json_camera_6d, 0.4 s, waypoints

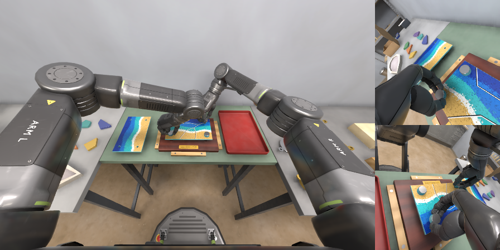R 91 -30 629, 0 67 74, -75 49 -44, 17, tips 15 31 124, 24 61 125, 6 63 125, -10 42 56, -22 42 51. L -79 31 574, 0 66 75, 96 21 -18, 17, tips 15 -29 124, 24 -61 125, 6 -61 126, -10 -42 56, -22 -42 51. Base. Head 0 46. Camera 525, 0 -66 -75
{"right": {"position": [0.091, -0.030, 0.629], "rotation": [0.661, 0.559, -0.500, -0.750, 0.492, -0.442], "gripper": 0.017, "thumb": [0.015, 0.031, 0.124], "index": [0.024, 0.061, 0.125], "middle": [0.006, 0.063, 0.125], "ring": [-0.010, 0.042, 0.056], "little": [-0.022, 0.042, 0.051]}, "left": {"position": [-0.079, 0.031, 0.574], "rotation": [0.275, -0.720, 0.637, 0.961, 0.208, -0.179], "gripper": 0.017, "thumb": [0.015, -0.029, 0.124], "index": [0.024, -0.061, 0.125], "middle": [0.006, -0.061, 0.126], "ring": [-0.010, -0.042, 0.056], "little": [-0.022, -0.042, 0.051]}, "base": [0.000, 0.000, 0.000], "head": [0.000, 0.806]}

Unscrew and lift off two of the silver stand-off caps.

{"right": {"position": [0.100, -0.046, 0.629], "rotation": [0.398, 0.686, -0.609, -0.917, 0.296, -0.266], "gripper": 0.002, "thumb": [0.016, 0.046, 0.120], "index": [0.022, 0.054, 0.123], "middle": [0.006, 0.057, 0.122], "ring": [-0.010, 0.043, 0.056], "little": [-0.021, 0.042, 0.051]}, "left": {"position": [-0.089, 0.032, 0.558], "rotation": [0.312, -0.711, 0.630, 0.950, 0.236, -0.204], "gripper": 0.002, "thumb": [0.016, -0.040, 0.121], "index": [0.023, -0.056, 0.123], "middle": [0.006, -0.052, 0.122], "ring": [-0.010, -0.043, 0.056], "little": [-0.021, -0.041, 0.051]}, "base": [0.000, 0.000, 0.000], "head": [0.000, 0.806]}
